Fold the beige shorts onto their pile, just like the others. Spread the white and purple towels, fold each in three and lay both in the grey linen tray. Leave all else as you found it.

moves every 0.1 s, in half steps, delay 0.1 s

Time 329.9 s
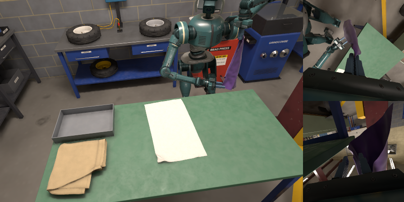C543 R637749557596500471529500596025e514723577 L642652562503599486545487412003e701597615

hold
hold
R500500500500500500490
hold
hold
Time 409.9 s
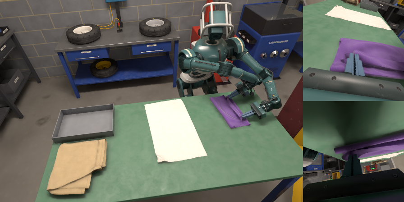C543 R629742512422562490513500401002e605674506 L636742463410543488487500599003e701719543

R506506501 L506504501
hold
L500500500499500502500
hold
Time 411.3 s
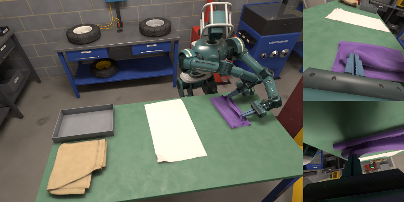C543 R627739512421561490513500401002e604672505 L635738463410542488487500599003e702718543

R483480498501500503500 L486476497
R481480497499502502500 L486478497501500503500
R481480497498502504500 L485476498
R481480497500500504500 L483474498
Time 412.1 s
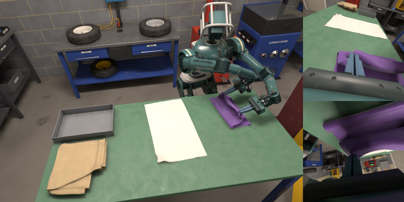C543 R619730511419558490512500401002e598665502 L628728462410541489487500599003e700714540

R472476496499500506500e484474500 L477472496
R471474495e480472498 L474472497501500503500
R471474495500500504500e479470500 L474470497
R471474495500500504500e479472500 L472468496499500502500
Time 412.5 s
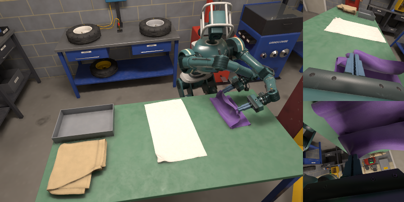C543 R613725510417555490512500401002e594658502 L623722462409540489487500599003e698711537

R469474494500500504500e478472502 L471470495499500502500
R466476495499500506500e481464510 L468474496
R466480495e484462516 L470478497499500502500
R468484496500500504500e484470509 L470482497
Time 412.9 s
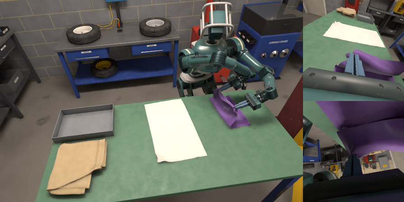C543 R606719509415552490512500401002e589651503 L617716461409539489487500599003e695708535

R468488496500500504500e483482502 L466488495501500503500
R469496494e484480505 L463498493
R467502493499500502500e486474513 L460506494
R466504495e484480507 L457508495
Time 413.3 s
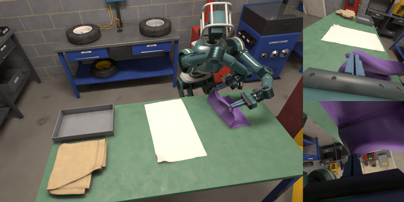C543 R599717508414550490512500401002e585646504 L609713460408538489488499599003e691707532

R465506497e479488497 L454514493
R466508495 L454518493
R471510495 L460520494
R477512496 L471520495
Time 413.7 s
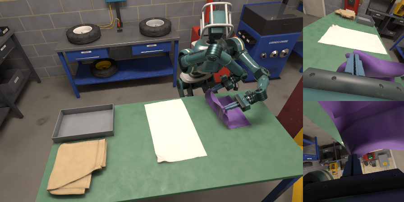C543 R591718507414549490512500401002e581643505 L599716458408538489488499599003e685708529

R486514497 L481522497
R500514500 L494522499499500502500
R512514502 L508520502
R526518503 L521520503499500502500
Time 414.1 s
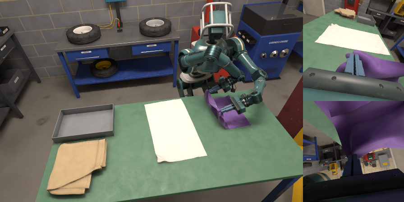C543 R588721506414549490512500401002e580644503 L595721457408537489488500599003e681710529

R536522506 L529522502500500504500
R540522506 L532522504
R542520507 L534522505
R540520506 L532520504499500502500
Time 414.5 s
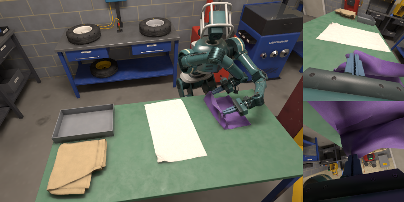C543 R595725507414549490512500401002e587649503 L601725458407535489488499599003e684714531

R536520506501500498500e524528497 L530520503
R532518504 L529520505
R529518505499500497500 L528518504
R531518506 L527516506
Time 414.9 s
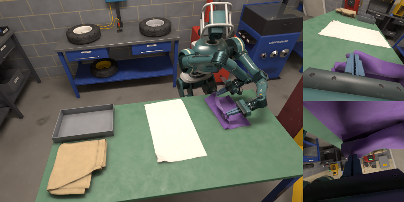C543 R603729508414550490512500401002e593654504 L607730459407534488487500599003e688717534

R531516506501500498500 L528516504
R529516505501500498500 L528516504
R528516504 L525516505
R528516504501500498500 L525514505
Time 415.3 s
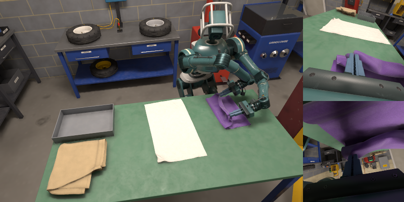C543 R610733509415551490512500401002e598659505 L613733460407534488488500599003e691719536

R528514504500500496500 L525514505
R527514506 L525514505
R527512506499500497500e511522501 L523514504501500498500
R525512505502500496500e509528496 L521512503
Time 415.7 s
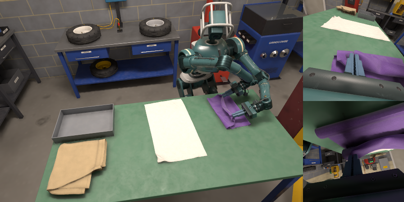C543 R616736510416553490512500401002e602663507 L619736461407534488488500599003e694721539

R523512504502500496500e506524497 L521512503
R523512504499500497500e511520504 L521510503499500497500
R523510504499500497500e512516507 L521510503
R521510503e511514509 L519510503501500498500
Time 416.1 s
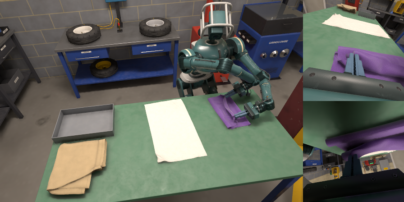C543 R621739511417555490512500401002e604669507 L624739462407536488487500599003e696721540

R519510503502500496500e508516502 L517510502501500498500
R517508502e504520497 L515508502
R515506502499500497500e502520496 L512508502501500498500
L508504502
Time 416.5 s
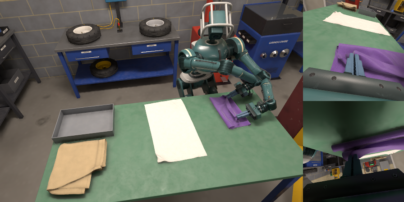C543 R626741512418556490512501401002e606672507 L627741462408537488488500599003e697721541

R502502501
L500500500
hold
hold
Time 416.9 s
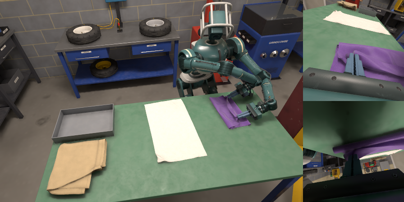C543 R627742512418557490512500401002e607674507 L629742462408538489487499599003e697721541

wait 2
R502500501500500500506 L501500498500500500506
R503500504500500500512 L505500496500500500512
R503500506 L506500494
R502500508501500498508e500508496 L506500494498500499509
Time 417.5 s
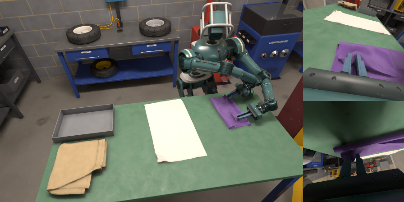C543 R627742513418557490512500401014e607674508 L629742462408538489488499599015e697721541

R502500508e498508495 L505500496
R502502505500500500507e499508497 L505502496500500500508
R502502505 L505502496
R502500505500500500507 L506502494500500500507
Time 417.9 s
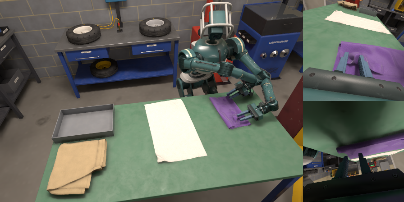C543 R628742514419557490513500401029e607676507 L630742461408538489488500599029e697721541

R502500505 L503500495
R502500505501500498500 L505500496
R509498505500500496500 L514498499499500497500
R519494503500500491500e499504497 L525496500499500493500
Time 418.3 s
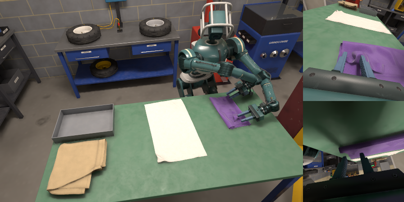C543 R628742515419558490513500401036e607676507 L631742460408538489488500599036e696720540

R526492503501500489500e499506497 L533494502500500491500
R527494501502500488500e501506498 L535494503503500490500
R529492505502500488500e500504500 L537492504501500489500
R529490505501500487500e500502500 L535490503501500489500
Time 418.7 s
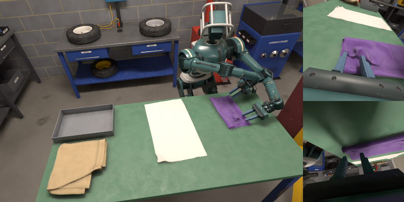C543 R634740516425565490513500401036e607676507 L638741460411544489488500599036e699717540

R526490503502500485500 L529492502502500488500
R520492502502500485500 L522492501502498485500
R515490502502500485500 L517492502502498483500
R512490502503500486500 L517490502502500483500
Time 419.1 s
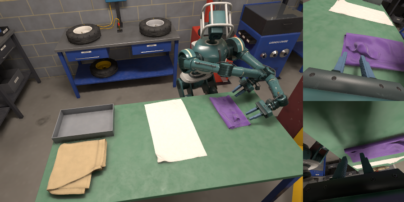C543 R639738517432573491513500401036e607676507 L644739461416553489487500599036e702713541

R511488501503500486500 L514490503502500483500
R509490500502502485500 L513490501502500480500
R509490500502502485500 L512490502502500480500
R509490500502500488500 L511490501502500483500
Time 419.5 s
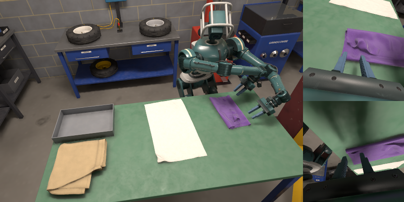C543 R641736517441580493512500401036e604672505 L648736461424564490487501599036e704708540

R509490500502500488500 L511490501502500483500
R506490501501500487500 L509492500502500483500
R506492501501500487500 L506492501502500483500
R506492501502500488500 L506492501502500485500
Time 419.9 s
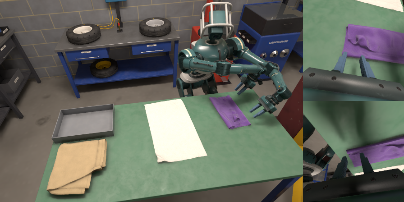C543 R643734517449586493513500401036e601670503 L650735462433574491487500599036e704702539

R504494500501500489500 L504492500501500487500
R503494499501500489500 L504492500502500488500
R502494501502500492500 L502494501501500489500
R502496501501500494500 L502496501500500491500
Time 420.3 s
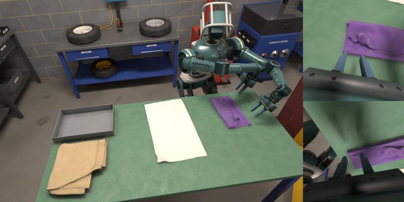C543 R644733517456590494513500401036e597668500 L651733462441580492487500599036e703698538

L502496501
L500498500501500498500
hold
hold
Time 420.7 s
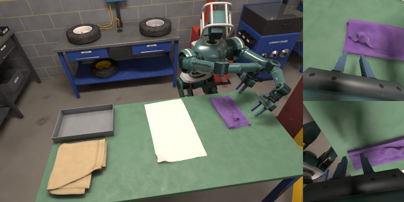C543 R644732517458591495513500401036e596667500 L651732462443582492487501599036e703697538

R494500499500500496497 L492502502500500496500
R486500497501500494494 L481502506502500492504
R481500497501500494500 L473500508501502489500
R481502497500500491497 L472500510502502488505
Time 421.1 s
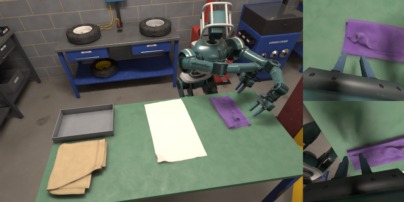C543 R642732517461592495513500401030e594667498 L648733463447584493487500599040e702696537

R477502496501500489500 L469502510501500487500
R474500497501500489496 L466504511502500485503
R472500496501500489500 L465502513502500485500
R471502495501500489495 L464500512502500483503
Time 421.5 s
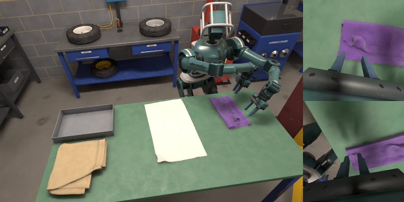C543 R637733516468595496513500401023e586665494 L641733465456590494488500599046e700693535

R471504495501500489500 L464502512502500483500
R471504495502502488495 L462502511502500483503
R469504494502502488500 L462502511503500481500
R468504496502500488496e449494485 L461500513503500481504
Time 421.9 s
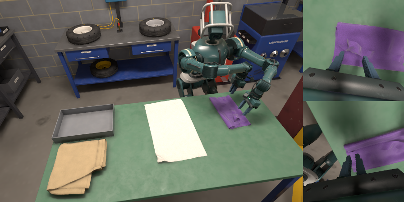C543 R631734515476597497512500401013e576665489 L634733467466594496488500599052e694690531

R468504496502500488500 L464500512502500480500e465476485
R469506494502500488500 L465502513502500480500e460476482
R466508495501500487500 L464504512503500481500e459480487
R463510496501500487500 L462508511502500483503
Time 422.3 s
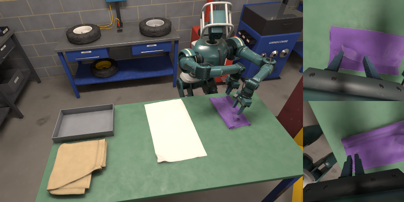C543 R624735515485599498512500401008e565664486 L626734470481598498488500599056e686685528

R463512496502500488500 L465514510502500483500
R466516495502500488492 L467518509502500483500
R475520495501500489500 L478522506502500485500
R486522497501500489500 L488524505501500487500
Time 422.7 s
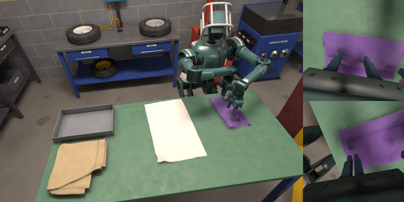C543 R615738514496600500512500401002e552666484 L618737473495600500488500599059e676683524

R496524498 L496530503
R500528500 L497532501
R500530500 L500532500
R500528500 L500530500
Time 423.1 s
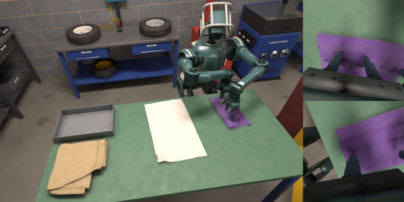C543 R614744513500600500512500401000e548670483 L617744473500600500488500599059e672685523

R500518500 L500518500
L500504500
hold
hold
hold
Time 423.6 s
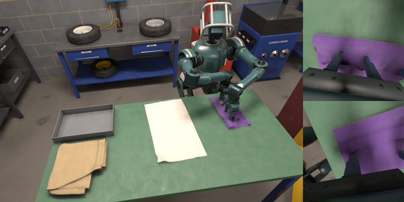C543 R614747513500600500512500401000e549672482 L617747473500600500488500599059e672687523

R504500502 L504500500
R508500502 L511500501
R511500501 L514502503
R511500501 L514502503
R511500501 L515502502
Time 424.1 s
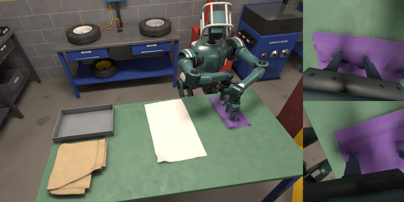C543 R615747513500600500513500401000e550672482 L618747473500600500488500599059e674687524

R512500502 L518500501
R515500502 L520500502
R515500502 L520500502
R515500502 L521500503
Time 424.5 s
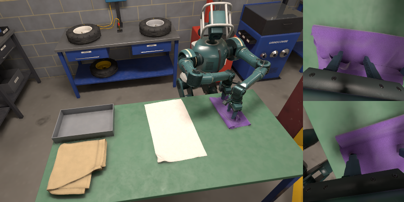C543 R619747514500600500513500401000e553672482 L622747474500600500488500599059e677687525

R517500502 L521500503501500498500
R517500502 L522500501
R517500502 L523500499
R520500502e517492502 L524500497
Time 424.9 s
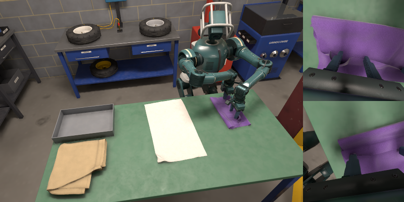C543 R622747514500600500513500401000e557673482 L627747474500600500488500599059e681686526

R520498502 L524498497
R519496503 L524498497
R519496503 L524498497
R520496502 L525498496
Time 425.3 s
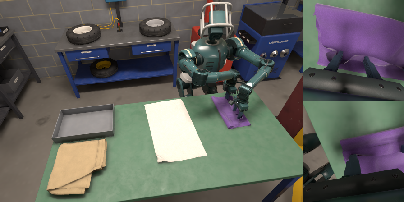C543 R626746515500600500512500401000e561671483 L632747474500600500488500599059e684686527

R520494502 L525496496
R519492503 L526496494
R520492504 L526496494
R521492503 L525494496
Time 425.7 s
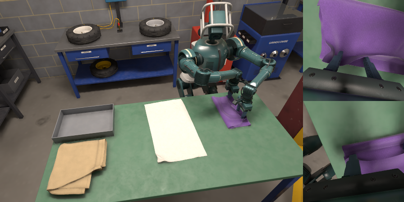C543 R630745515500600500513500401000e565671484 L638746473500600500488500599059e687686528

R521494503 L527494497
R521496503 L527496497
R525498505 L527498497
R526498503 L528498499
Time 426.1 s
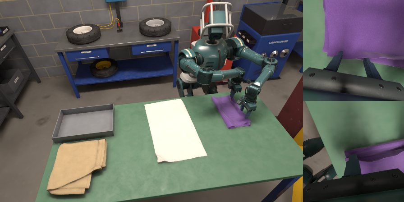C543 R635744516500600500512500401000e569671485 L644745472500600500488500599059e691685530

R526498503 L525498500
R521498503 L521496500
R517496502 L518494501
R511494501 L513492501
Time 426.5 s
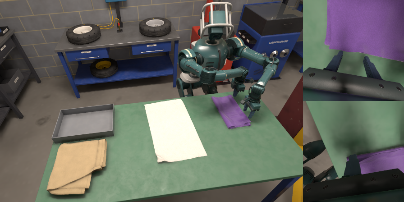C543 R640743516500600500513500401000e574672486 L649745472500600500488500599059e694685531

R509490500 L511490501
R506488501 L509486500
R506486501 L509484500
R504482500 L506482501
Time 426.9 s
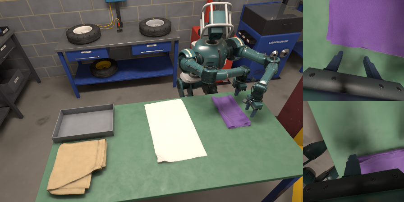C543 R643741517500600500512500401000e575671487 L652742472500600500488500599059e695684532

R504482500 L506480501
R503482499 L504480500
R502482501 L503480499
R502484501 L502482501
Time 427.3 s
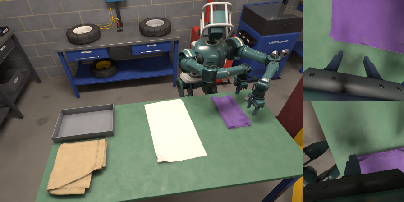C543 R644738517500600500513500401000e576669488 L653738472500600500488500599059e696682533

R500486500 L502484501
R500492500
hold
hold
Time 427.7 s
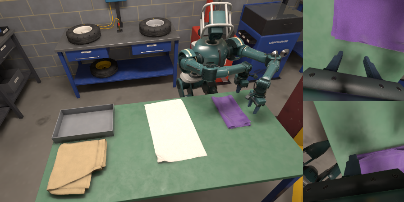C543 R644735517500600500512500401000e575668488 L653735472500600500488500599059e696681533

hold
B500498500
B499495499
B499492498
B498489497
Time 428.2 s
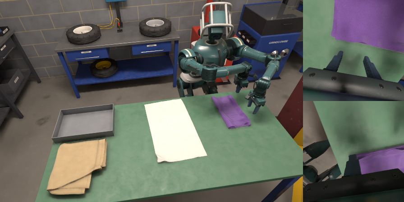C543 R643735517500600500512500401000e574668488 L653735472500600500488500599059e695681533

B498485496
B498482495
B497480494
B497477494
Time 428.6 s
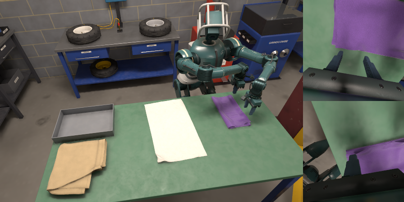C543 R636735515500600500511500401000e567668487 L645735470500600500489500599059e689681530

B496474494
B496472493
B496470492
B496468491
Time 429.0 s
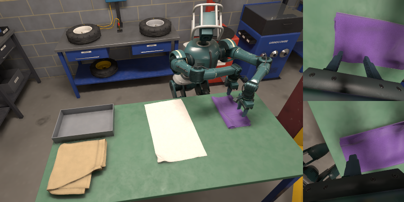C543 R624735512500600500509500400000e554668485 L632735466500600500491500600059e676681526

B495466491
B495465491
B495464490
B495462490
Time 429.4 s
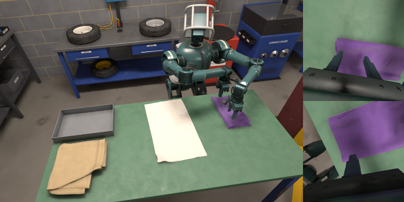C543 R607735508500600500507500400000e537668483 L614735462500600500494500600059e660681521

B494462490
B494461490
B494461490
B495461490
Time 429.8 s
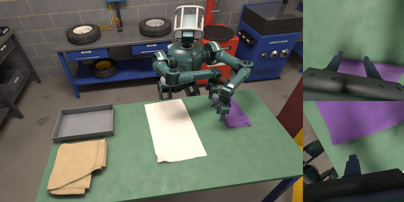C543 R588735504500600500503500400000e517668481 L593735458500600500497500600059e641681515

B495462489
B495463490
B495463490
B495465491
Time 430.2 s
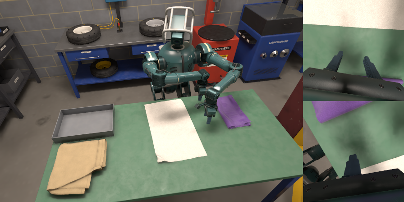C543 R571735501500600500501500400000e497668480 L575735455500600500500500600059e622681510

B495466491
B495468492
B496470492
B496472492
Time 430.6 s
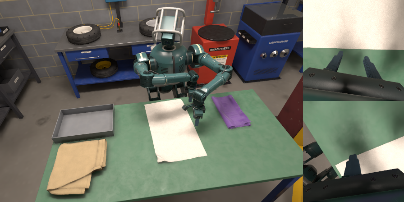C543 R551735498500600500498500400000e479668479 L554735452500600500503500600059e605681506

L500500500 B496474493
B497477494
B498480495
B498483496
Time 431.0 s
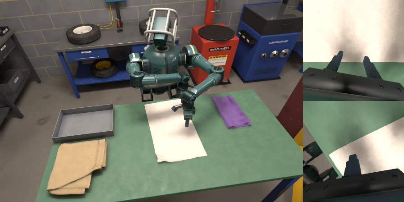C543 R538735496500600500495500400000e465668479 L539735450501600500505500600059e592681503

B498486496
B498489497
B499492498
B499495499
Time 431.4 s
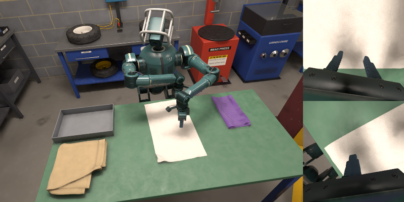C543 R530735495500600500494500400000e458668479 L531735449500600500506500600059e585681502

hold
hold
hold
hold
